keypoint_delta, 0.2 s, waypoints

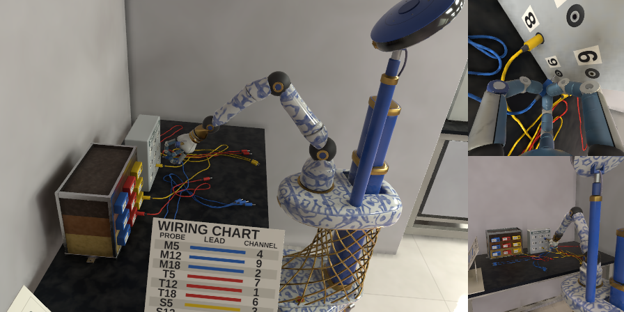R -215 935 1557, -71 70 4, -32 -37 88, 9, tips 0 -15 132, 8 5 130, -10 8 132. Base. Camera 990, 4 50 86, 100 -7 0

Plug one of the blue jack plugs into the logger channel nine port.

R489502501499497514506504499t500503498i500500499m503496498 B500500500
